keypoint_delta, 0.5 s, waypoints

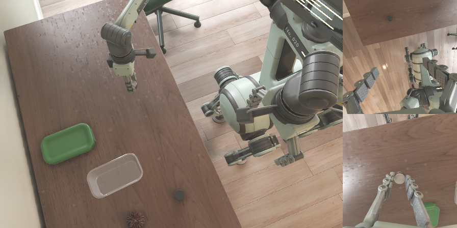R -143 841 436, 2 100 -4, -1 -4 -100, 31. L 194 584 179, 0 100 0, -37 0 93, 116. Camera 914, -1 93 36, 100 1 0

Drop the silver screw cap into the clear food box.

R494459437514501448488489471
